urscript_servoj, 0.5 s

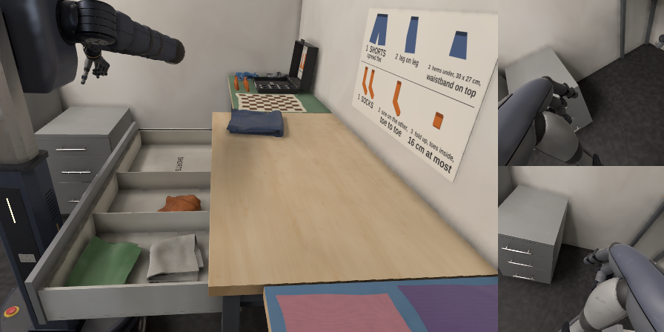R joints 68 33 -82 124 33 -83 105, 480 -7 305, 6 37 -93, 99 -15 0, 72, tips 15 -12 123, 15 106 124, 6 43 74, -10 40 66, -21 39 60. L joints 62 71 -74 127 58 -48 62, 470 189 305, -5 -37 -93, -99 13 0, 72, tips 15 12 123, 15 -106 124, 6 -44 74, -10 -40 66, -21 -39 60. Torso joints 762. Base. Camera -967 -624 624, 89 -5 -45, -3 -100 4
servoj([1.1841, 0.5677, -1.4236, 2.1619, 0.5682, -1.4447, 1.8352]) # right
rq_move(65) # right
set_thumb([0.015, -0.012, 0.123]) # right
set_index([0.015, 0.106, 0.124]) # right
set_middle([0.006, 0.043, 0.074]) # right
set_ring([-0.010, 0.040, 0.066]) # right
set_little([-0.021, 0.039, 0.060]) # right
servoj([1.0903, 1.2373, -1.2918, 2.2097, 1.0189, -0.8452, 1.0836]) # left
rq_move(63) # left
set_thumb([0.015, 0.012, 0.123]) # left
set_index([0.015, -0.106, 0.124]) # left
set_middle([0.006, -0.044, 0.074]) # left
set_ring([-0.010, -0.040, 0.066]) # left
set_little([-0.021, -0.039, 0.060]) # left
set_torso([0.762])
set_base([0.000, 0.000, 0.0000])

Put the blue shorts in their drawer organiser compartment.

servoj([1.1847, 0.5684, -1.4238, 2.1711, 0.5661, -1.4513, 1.8397]) # right
set_index([0.016, 0.106, 0.123]) # right
servoj([1.0899, 1.2431, -1.2909, 2.2195, 1.0153, -0.8456, 1.0886]) # left
rq_move(64) # left
set_thumb([0.016, 0.012, 0.123]) # left
set_base([0.124, 0.000, 0.0000])
